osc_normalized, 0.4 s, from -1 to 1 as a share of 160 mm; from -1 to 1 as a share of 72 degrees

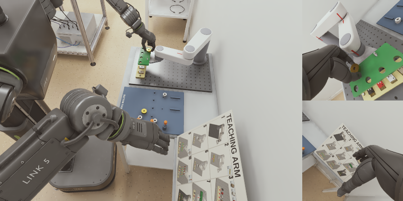R 443 -300 356, 1 0 -100, 100 0 1, 81, tips 13 -10 103, 18 89 104, 3 90 105, -11 90 102, -24 88 86. L 486 325 119, -1 1 -100, -98 17 1, 12, tips 14 -23 105, 12 -57 105, 6 -37 54, -8 -33 50, -18 -33 45. Base. Camera 439 -487 807, 5 57 -82, 100 -5 2

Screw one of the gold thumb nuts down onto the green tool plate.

[0.000, 0.000, 0.000, 0.000, 0.000, 0.000, -1.00, 0.000, 0.000, 0.000, 0.000, 0.000, 0.000, 0.000, 0.000, 0.000, 0.000, 0.000, 0.000, 0.000, 0.000, 0.000, 0.002, -0.003, 0.002, 0.000, -0.001, 0.643, 0.65, 0.004, 0.024, 0.000, 0.000, -0.017, 0.001, 0.000, 0.000, 0.000, 0.000, 0.000, 0.000, 0.000, 0.000, 0.000, 0.000, 0.000, 0.000]
